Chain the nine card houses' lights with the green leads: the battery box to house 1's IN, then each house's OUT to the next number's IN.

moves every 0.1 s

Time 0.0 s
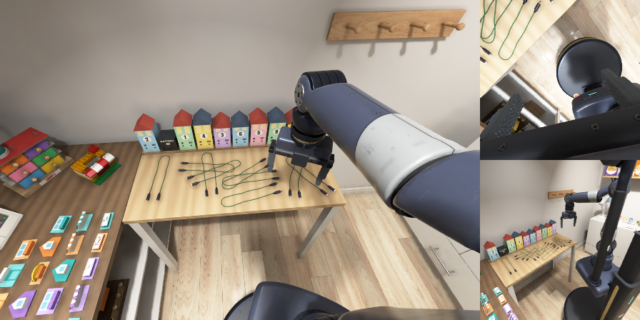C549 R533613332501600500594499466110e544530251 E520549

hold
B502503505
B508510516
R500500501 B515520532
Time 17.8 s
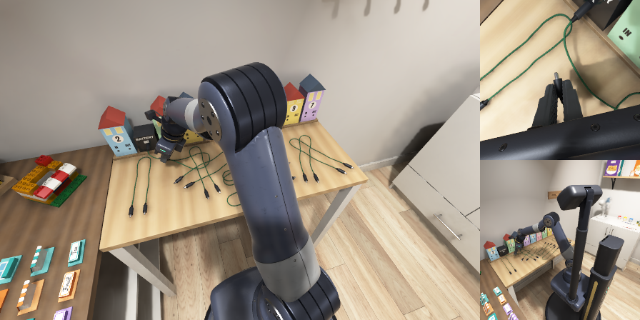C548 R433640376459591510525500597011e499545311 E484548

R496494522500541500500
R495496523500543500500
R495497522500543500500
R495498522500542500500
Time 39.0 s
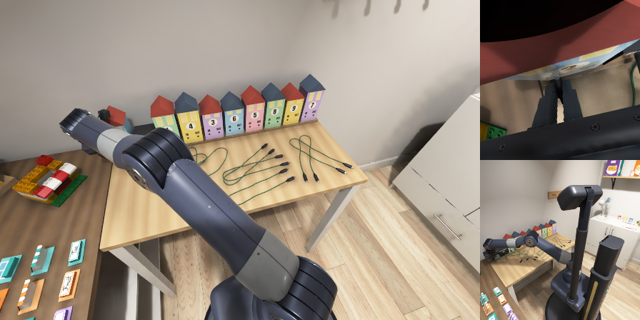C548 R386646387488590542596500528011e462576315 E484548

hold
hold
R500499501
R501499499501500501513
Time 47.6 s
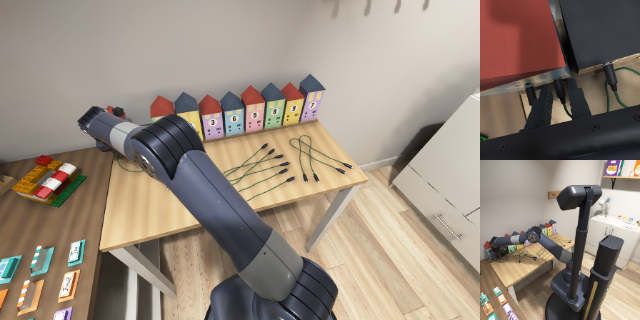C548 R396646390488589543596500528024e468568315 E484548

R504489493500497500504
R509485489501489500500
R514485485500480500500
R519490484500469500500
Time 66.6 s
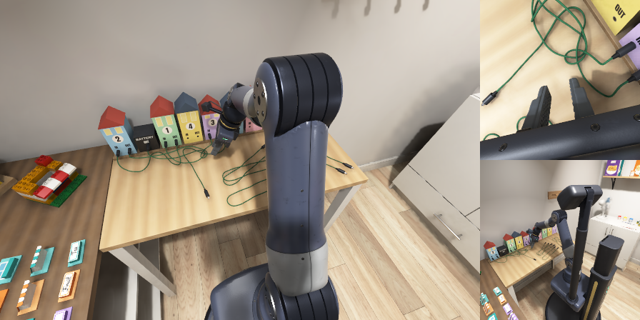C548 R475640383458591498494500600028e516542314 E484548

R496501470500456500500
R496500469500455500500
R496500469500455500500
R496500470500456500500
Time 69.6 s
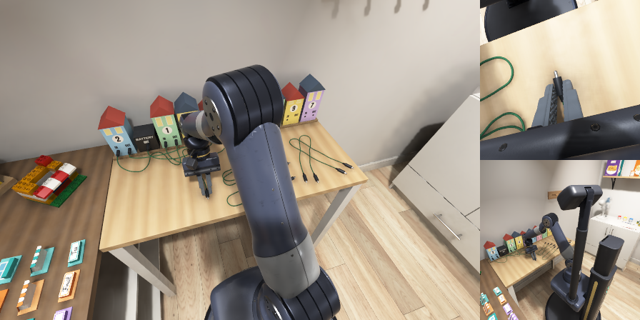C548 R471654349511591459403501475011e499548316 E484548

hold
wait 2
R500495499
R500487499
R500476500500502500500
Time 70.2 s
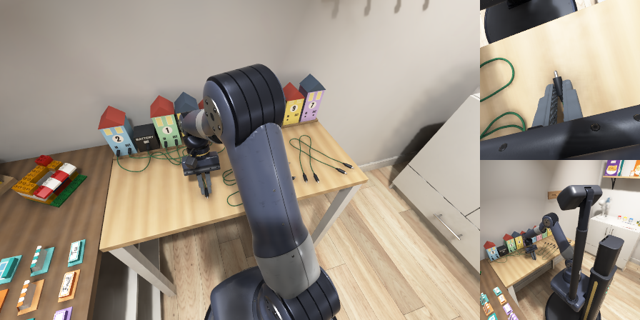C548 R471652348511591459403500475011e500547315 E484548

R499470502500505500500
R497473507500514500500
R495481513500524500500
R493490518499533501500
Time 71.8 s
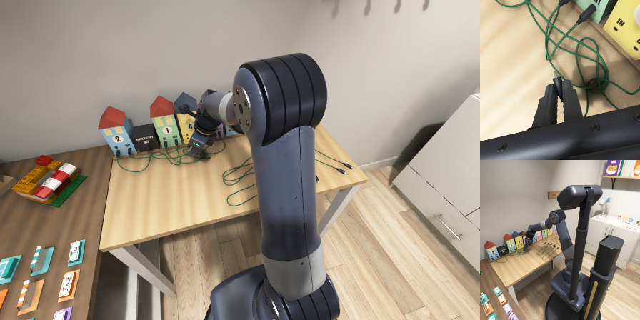C548 R457639382459591511528500596011e509541309 E484548

R491498523500542500500
R491498522500542500500
R491498522500542500500
R492501520500538500500
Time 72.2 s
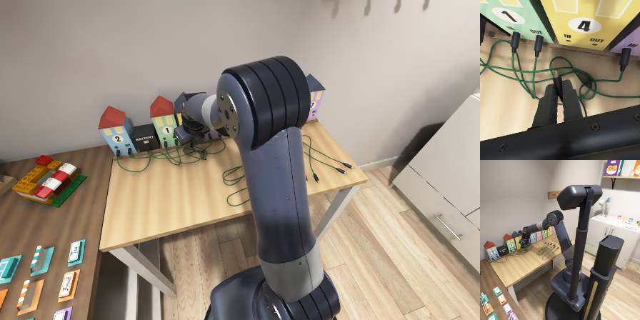C548 R452639392474591533579500561011e504542309 E484548

R493504519500533500500
R494509515500524500500
R496514511500515500500
R499514507
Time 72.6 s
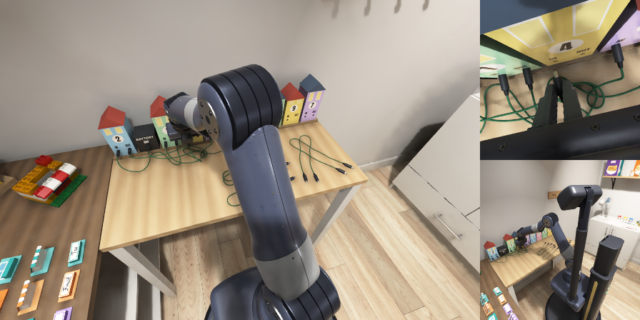C548 R450643399488591540596500529011e498547314 E484548

R500510503
R501505501
hold
hold
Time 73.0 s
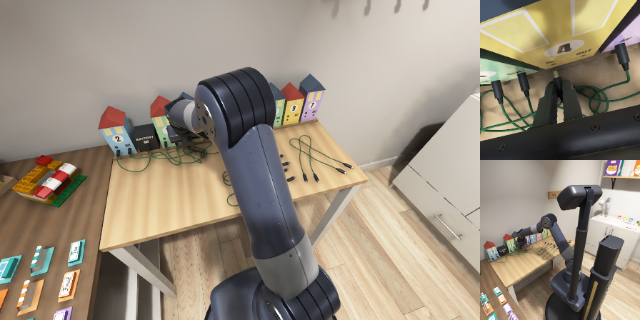C548 R449646400489591540596500528011e496548315 E484548

hold
R500499502501501501500
R499499505
R498499508501500500500
R498499509
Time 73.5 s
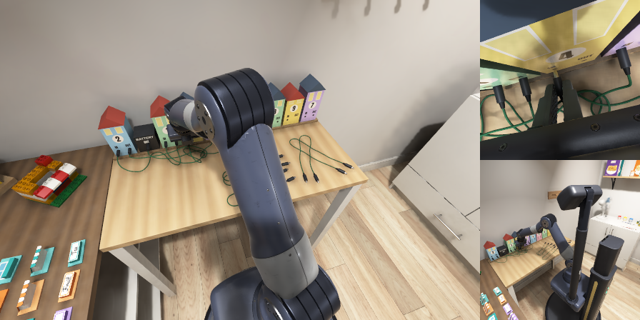C548 R449646402488590541596500527011e496549316 E484548

R498499509
R497499510
R497499509
hold
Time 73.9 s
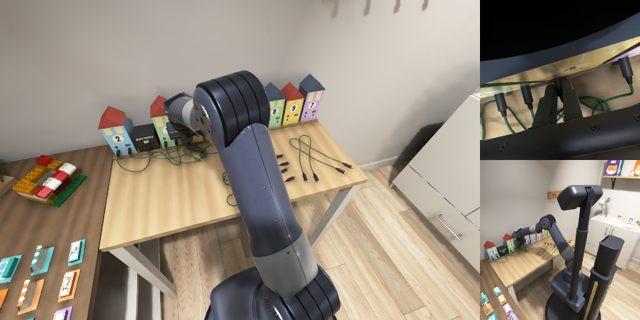C548 R448646404489591540596499527011e495551319 E484548

R499499504
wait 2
R500499502
R500499499501500501513
R500499499501500501500
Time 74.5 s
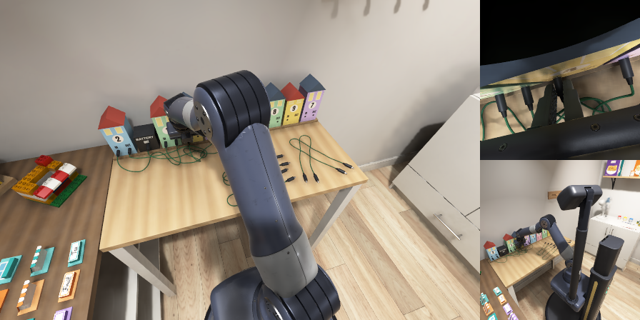C548 R448646404489591541596500527017e495551318 E484548

hold
hold
R502498499
R503494497
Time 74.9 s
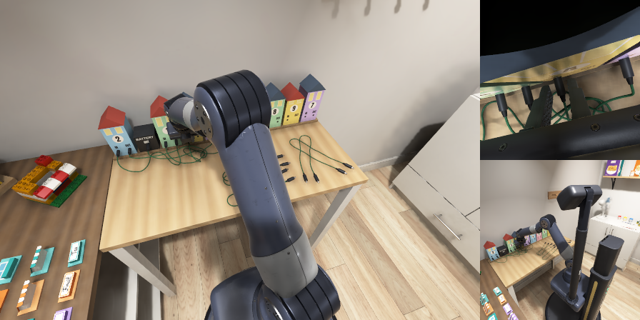C548 R448645404488590541596500527024e495550318 E484548

R507489494500502500505
R518486493500507500500
R533487493500512500500
R549491497500519500500
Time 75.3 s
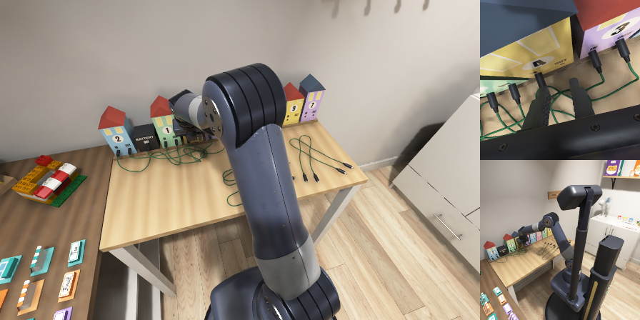C548 R458640401494590543599500514029e499546314 E484548

R559497501500524500500
R564500503499526500500
R566500503499527500500
R564500503500527500503
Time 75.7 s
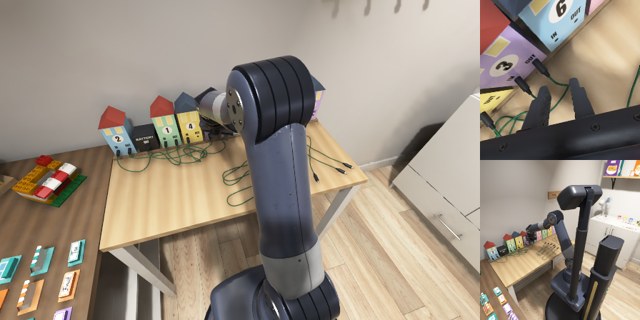C548 R485640403510591541597501476029e508543312 E484548

R565501503500527499500
R566501504500527499500
R563501504499526500500
R555506503499523500500
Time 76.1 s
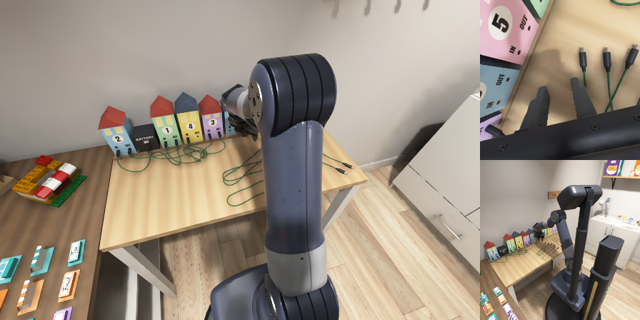C548 R513641404525591534580500440032e515542314 E484548

R545512502500519499500
R527515501500512499500
R513515500500506500500
R504509500
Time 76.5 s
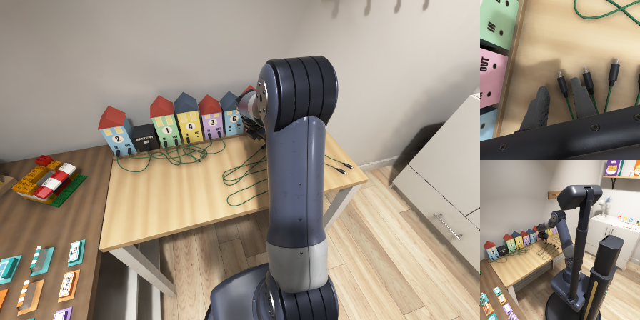C548 R523647405530591529570500428032e518545319 E484548

hold
hold
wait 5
R501504500500499500490
R501508500500498500500
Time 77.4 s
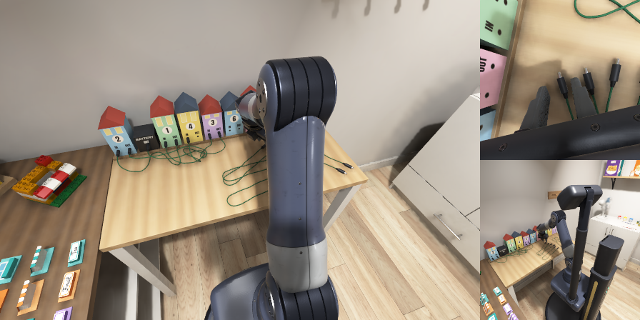C548 R523648405530591530570500429031e518545320 E484548

R502511500500498500500
R502512500
R501512499
R500508499
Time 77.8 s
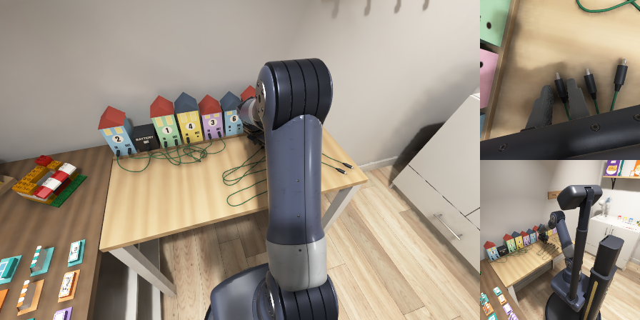C548 R523653405529591530572500430022e517547322 E484548

R500503500
hold
R501501500500500500478
hold
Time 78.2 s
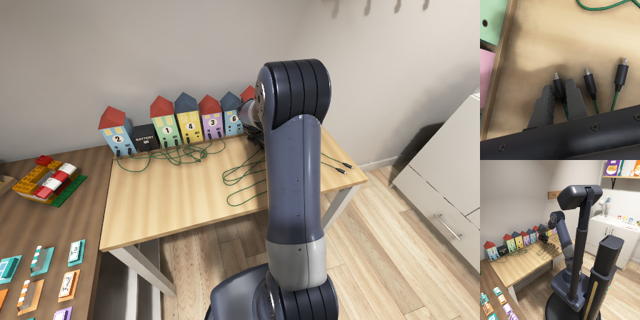C548 R524654405530591530572500430014e517547323 E484548

hold
hold
hold
hold
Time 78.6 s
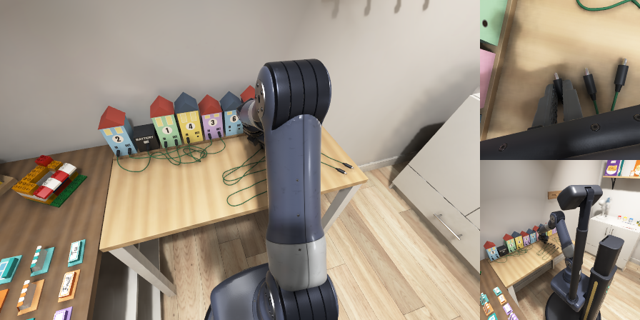C548 R524654405530591530572500430011e517547323 E484548

R500495500
R499487500
R497476500501498500500
R492470499500496500500
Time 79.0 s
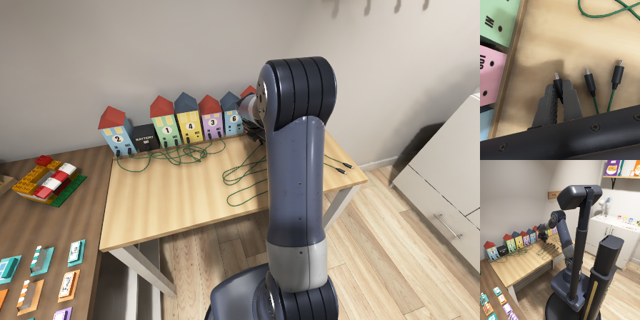C548 R522647405529591531573500432011e518545320 E484548

R479473497500490500500
R463480497500483500500
R450489496500476500500
R442495496500472500500
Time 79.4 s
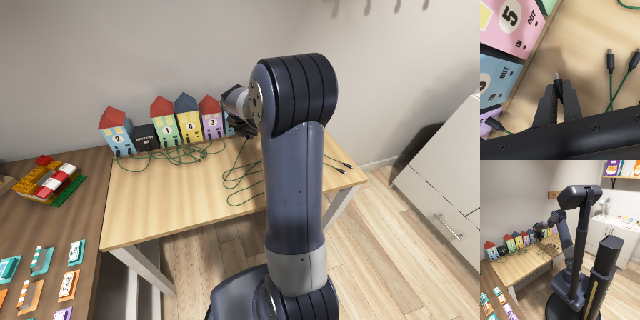C548 R505640404520591538589500455011e515542313 E484548

R439497495500471500500
R437497495500471501500
R437497496500470501500
R439498496500471501500
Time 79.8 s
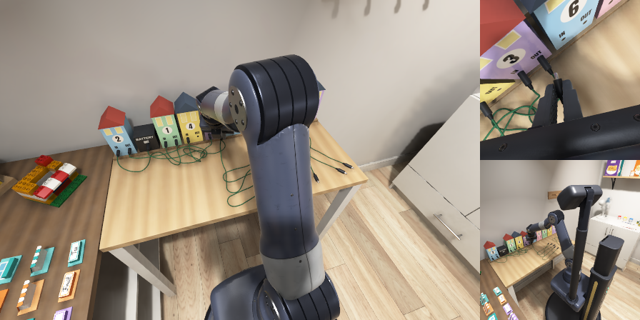C548 R478639402502591542600499497011e508542311 E484548

R444500497500474501500
R452503497500477501500
R467510500500484501500
R481514503500491501500
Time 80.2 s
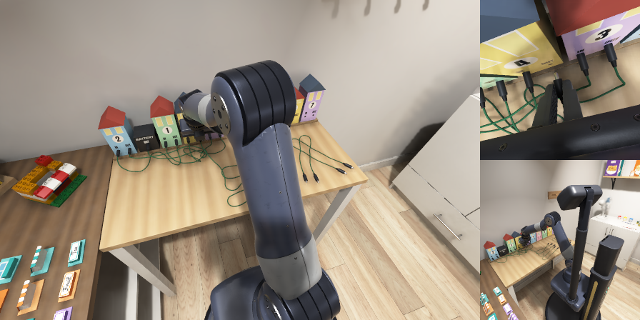C548 R460642402489591541597500526011e502545313 E484548

R493514503
R498509503
R501504501
R501501500
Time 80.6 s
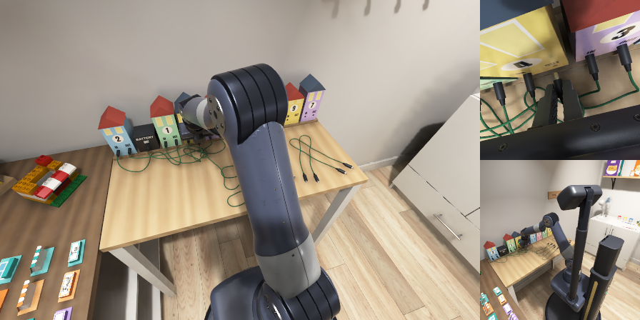C548 R458646403488591540596500527011e501547316 E484548

hold
hold
R501499503
R501499506
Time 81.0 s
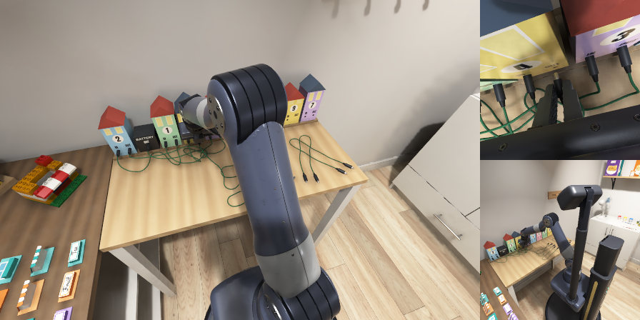C548 R458646404488591540596500527011e501548317 E484548

R500499508
R499499508
R498499509
R498499511500500500500
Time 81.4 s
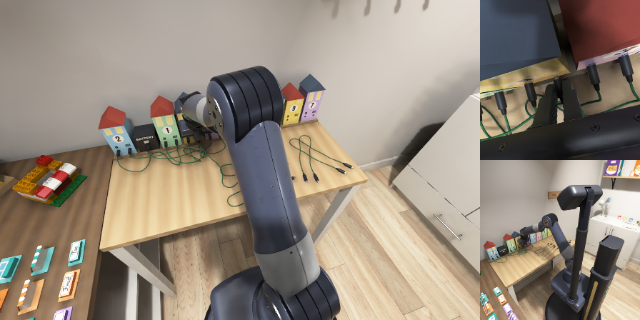C548 R458646407489591539596500527011e500549319 E484548

R498499510
hold
hold
R500499502
R501499500502500500513
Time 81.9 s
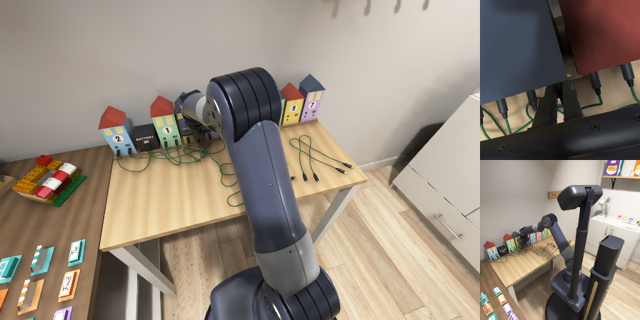C548 R458646408489591539596500527011e499550320 E484548

hold
hold
hold
R501499498
